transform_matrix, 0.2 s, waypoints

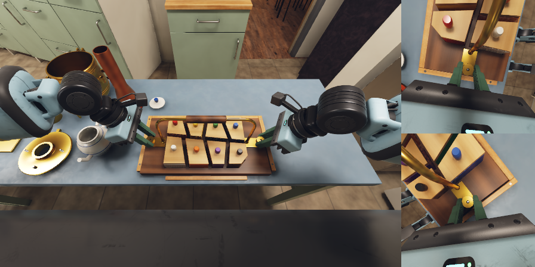R 442 -190 782, 19 37 -91, 89 -45 0, 23. L 445 157 785, 0 -40 -91, -100 2 0, 25. Base. Head 0 58. Camera 211 0 1199, 52 0 -85, 0 -100 0
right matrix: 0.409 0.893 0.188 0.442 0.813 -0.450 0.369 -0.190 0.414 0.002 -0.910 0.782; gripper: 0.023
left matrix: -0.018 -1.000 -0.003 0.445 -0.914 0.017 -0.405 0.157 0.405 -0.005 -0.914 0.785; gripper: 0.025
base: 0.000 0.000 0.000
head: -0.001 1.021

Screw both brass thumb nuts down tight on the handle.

right matrix: 0.679 0.673 0.294 0.441 0.608 -0.740 0.289 -0.188 0.412 -0.018 -0.911 0.783; gripper: 0.000
left matrix: -0.361 -0.920 -0.154 0.447 -0.842 0.392 -0.371 0.157 0.402 -0.004 -0.916 0.785; gripper: 0.000
head: -0.002 1.020
